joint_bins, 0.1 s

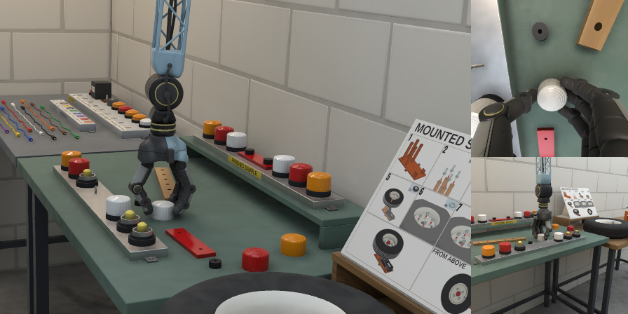R joints 8 80 1 105 19 -5 -10, 562 -61 881, 0 -1 -100, 96 -29 0, 50, tips 0 -33 175, 30 28 176, 0 40 179, -30 28 177. Torso joints 934. Camera -478 -1518 1448, 64 73 -24, 76 -65 5

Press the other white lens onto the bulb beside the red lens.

128 127 128 129 128 128 128 57 128 128 128 128 126 128 128 125 127 128 126 128 128
